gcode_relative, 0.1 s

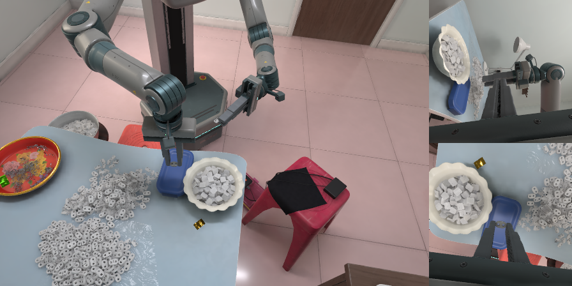R 730 -477 117, 1 0 -100, -60 -80 0, 23. L 727 -297 181, 26 -97 0, 0 0 100, 2. Camera 1125 -659 775, -46 39 -80, 59 80 5

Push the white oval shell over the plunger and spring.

T1 G91 G1 X-3.5 Y8.3 Z4.9 A0.0 B0.0 C4.1 S0.0
T2 G91 G1 X0.0 Y0.0 Z0.0 A0.0 B0.0 C0.0 S0.2
